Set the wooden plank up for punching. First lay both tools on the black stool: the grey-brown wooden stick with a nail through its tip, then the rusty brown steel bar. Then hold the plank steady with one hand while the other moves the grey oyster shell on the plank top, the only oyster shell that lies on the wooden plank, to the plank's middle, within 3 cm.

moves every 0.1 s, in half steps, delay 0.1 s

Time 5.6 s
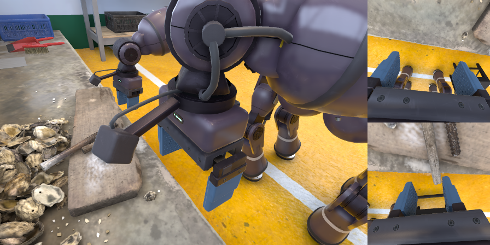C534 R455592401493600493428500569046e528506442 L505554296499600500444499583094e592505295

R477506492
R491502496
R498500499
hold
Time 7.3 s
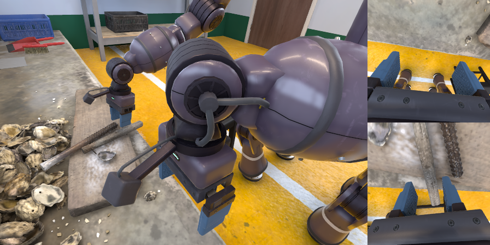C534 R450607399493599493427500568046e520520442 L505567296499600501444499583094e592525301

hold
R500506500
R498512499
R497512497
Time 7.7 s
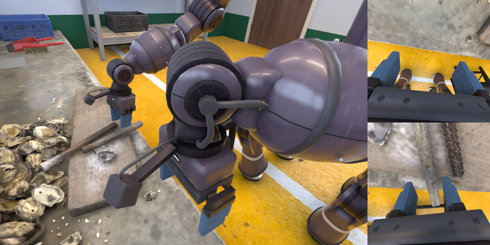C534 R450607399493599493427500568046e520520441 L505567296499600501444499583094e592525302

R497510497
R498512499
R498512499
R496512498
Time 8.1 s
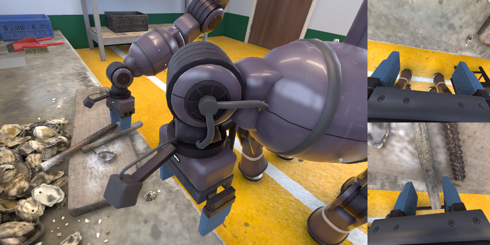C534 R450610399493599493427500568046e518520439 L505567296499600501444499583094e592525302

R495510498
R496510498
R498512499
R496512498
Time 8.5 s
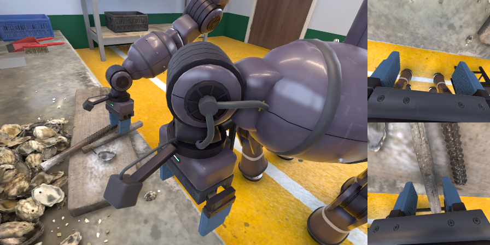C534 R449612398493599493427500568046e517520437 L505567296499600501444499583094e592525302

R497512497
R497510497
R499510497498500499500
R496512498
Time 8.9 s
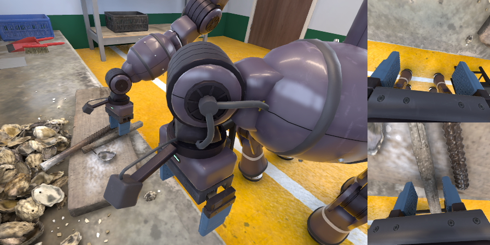C534 R448615398493599493427500568046e516520434 L505567296499600501444499583094e592525302

R496512498
R499512497
R500512500
R500512500
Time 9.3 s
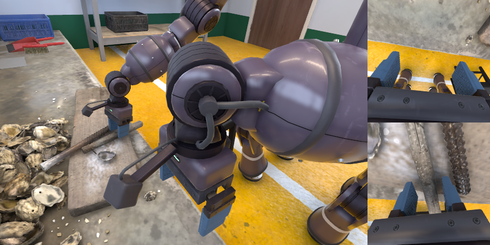C534 R448617397493599492427501568046e515520431 L505567296499600501444499583094e592525302

R500510500
R500512500
R500512500
R500510500
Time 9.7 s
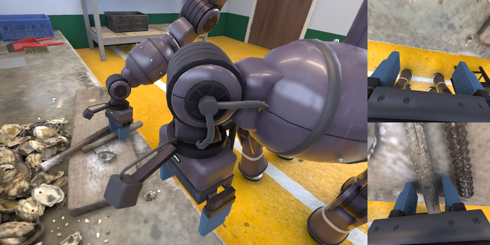C534 R448620397493599492427501568046e514520429 L505567296499600501444499583094e592525302

R502506501
hold
R500502500
R500502500500500500460
R500502500500500500460
R500502500500500500460
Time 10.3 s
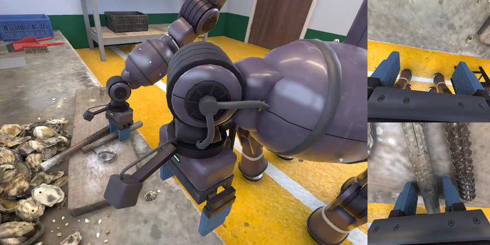C534 R448621397493599492427500568046e513520428 L505568296499600501444499583094e592525302

hold
R500502500500500500463
hold
hold
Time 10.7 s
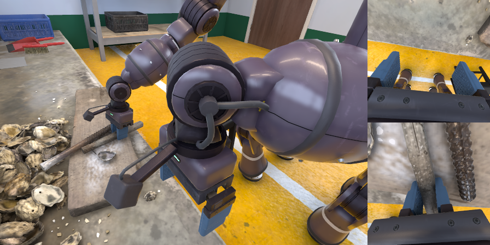C534 R448621397493599492427500568024e513520428 L505568296499600501444499583094e592525302

hold
R499486502
R499466502
R499440502
R505426504
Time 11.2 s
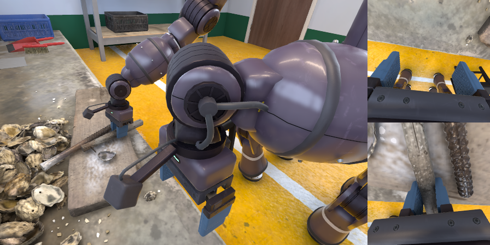C534 R448618398493599493427500568023e515520431 L505568296499600501444499583094e592525302

R524436515500506500500
R544454529498516499500
R565476541498528499500
R573492547500536500500
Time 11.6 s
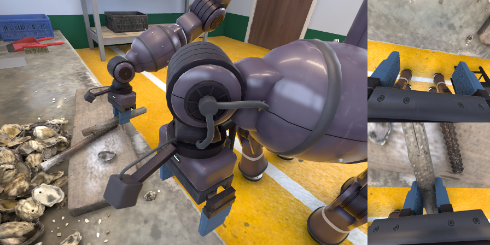C534 R453604400492599493431500572023e522520445 L505568296499600501444499583094e592525302

R579502549500538500500
R577502548500538500500
R576502550500538500500 L500500500
R577502548500538500500
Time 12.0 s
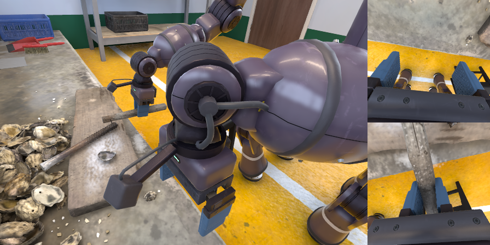C534 R468603410490599495453500588023e540522455 L505568296499600501444499583094e592525302

R579504549501540498500
R579502549501540498500
R576502550500538500500
R576502550500538500500
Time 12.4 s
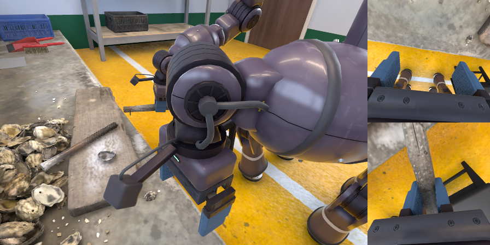C534 R485604421490599498480500598023e558521460 L505568296499600501444499583094e592525302

R577502548500538500500
R577502548500538500500
R577502548500538500500
R577502548500538500500
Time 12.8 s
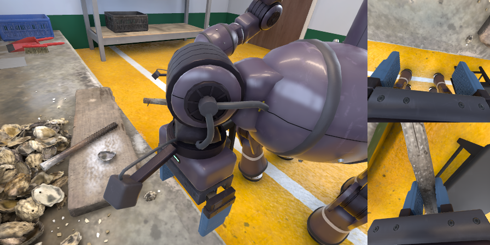C534 R501604431490599500508501600023e577518461 L505568296499600501444499583094e592525302

R579502547500538500500
R579502549502540501500
R577504548502540501500
R575508548500538500500
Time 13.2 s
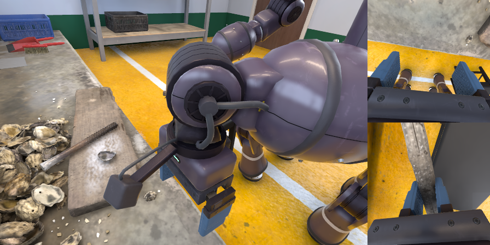C534 R518604442490599503536500593023e594514459 L505568296499600501444499583094e592525302

R569520542500536500500
R557536535500534500500
R533556519500532500500e498510481
R512568508500530500500e471522487
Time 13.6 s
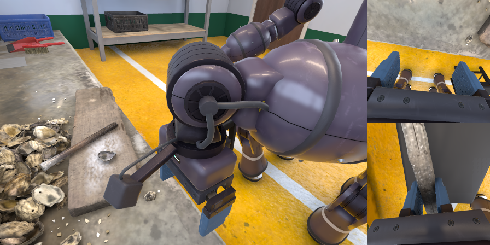C534 R532609450492599506560500580023e605510453 L505568296499600501444499583094e592525302

R502562501500518500500e462524496
R500548500e469518501
R500534500e478512501
R501522498500500500500
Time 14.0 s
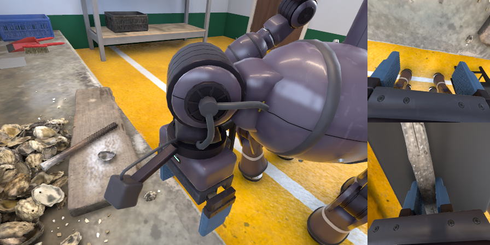C534 R534622452492599507571500571023e599515452 L505568296499600501444499583094e592525302

R500510500
R500504500
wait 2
R500500500
hold
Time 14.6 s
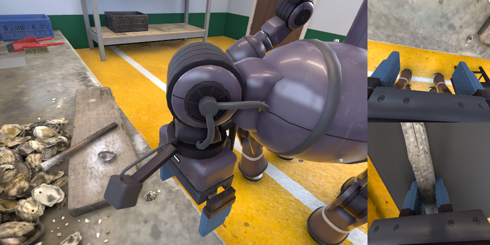C534 R534624451493599507571500571023e597516452 L505568296499600501444499583094e592525302

hold
hold
R500500500500500500522
hold
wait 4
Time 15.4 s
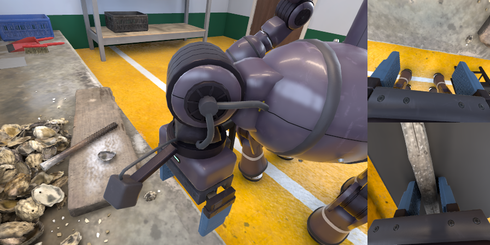C534 R534624451493599507571500571042e597516452 L505568296499600501444499583094e592525302

hold
hold
R500496500
R500482500
R500464500500498500500
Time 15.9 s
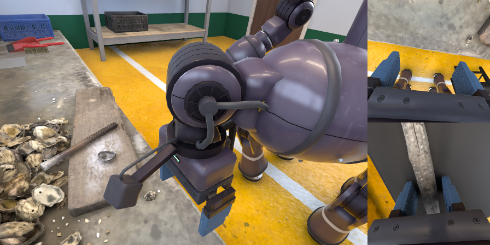C534 R534624451493599507571500571045e597515452 L505568296499600501444499583094e592525302

R497442501499490502500
R496430500501480503500
R489430495500472504500
R475440488500468504500
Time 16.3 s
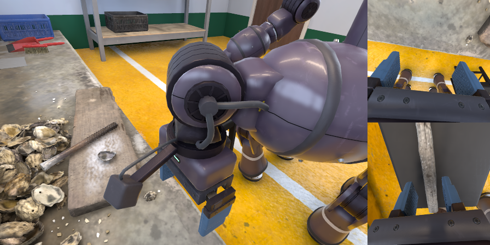C534 R533611451491599506563501577045e603510456 L505568296499600501444499583094e592525302

R453458478499466506500
R435474470498466505500
R428488465498464505500
R425494466500464504500
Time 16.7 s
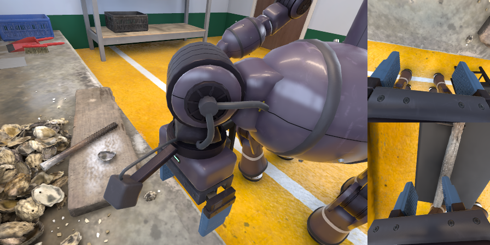C534 R520603445485599502539505592045e597509465 L505568296499600501444499583094e592525302

R428498465500464504500
R426498464499466506500
R426498464499466506500
R426498464499466506500
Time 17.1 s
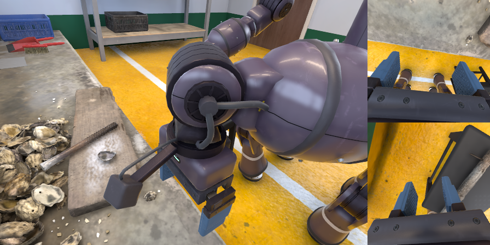C534 R507602439481598498517505598045e586511468 L505568296499600501444499583094e592525302

R428500465498464504500
R428498465498464505500
R427498467499464506500
R428498465499466506500
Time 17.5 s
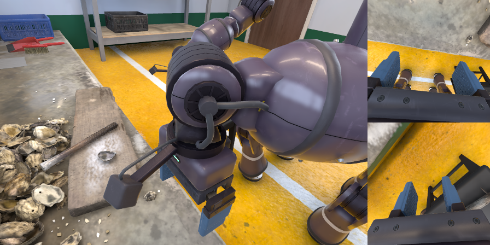C534 R491602431478597492491506599045e569514471 L505568296499600501444499583094e592525302

R426498464499466506500
R428498465500466504500
R428496465500464504500
R428496465499464506500
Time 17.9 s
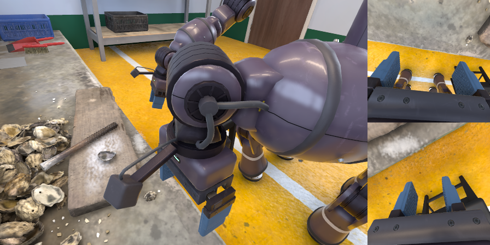C534 R476602424477596486466505594045e552514471 L505568296499600501444499583094e592525302

R428498465498466505500
R430498466498466504500
R428498465499464506500
R428498465499464506500
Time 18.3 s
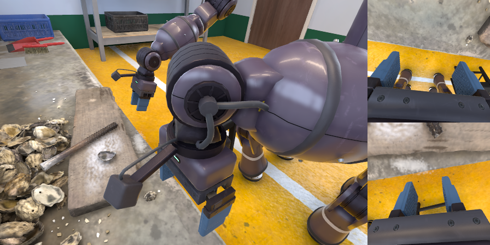C534 R461602417478595480442504582045e535513468 L505568296499600501444499583094e592525302

R428498465499466506500
R431500464500466504500
R433506463500464504500
R435516464500470504500
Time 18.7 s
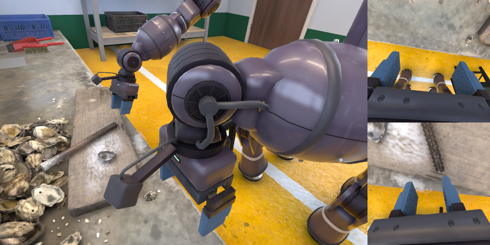C534 R445602409480594474423502564045e519511460 L505568296499600501444499583094e592525302

R446536464498482504500
R460546466
R478542477500498500500
R491528487
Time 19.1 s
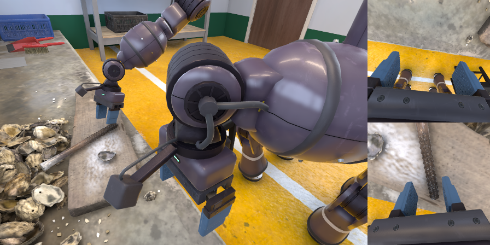C534 R435609402481594471416501555045e508513444 L505568296499600501444499583094e592525302

R498514495
hold
hold
hold
R499502502
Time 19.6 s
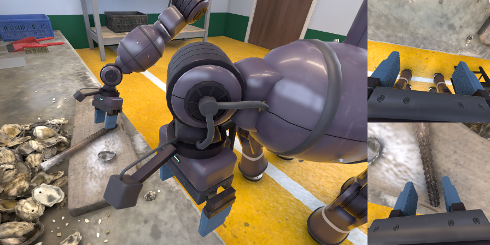C534 R434612401481594471416500554045e506513438 L505568296499600501444499583094e592525302

R499506502
R499510502
R500512504
R500512504
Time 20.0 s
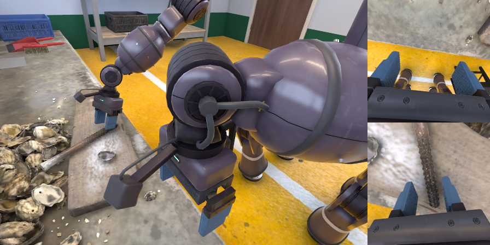C534 R434613401481594471416500554045e505514437 L505568296499600501444499583094e592525302

R501510503
R499510502
R500512504
R501512503
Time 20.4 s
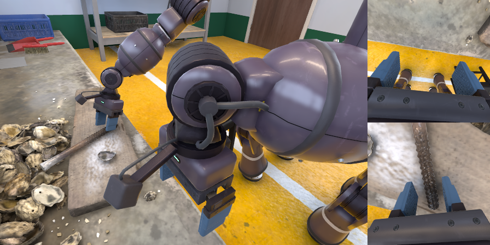C534 R434615402481594471416500554045e505514434 L505568296499600501444499583094e592525302

R501512503
R497512501
R498512499
R503512499
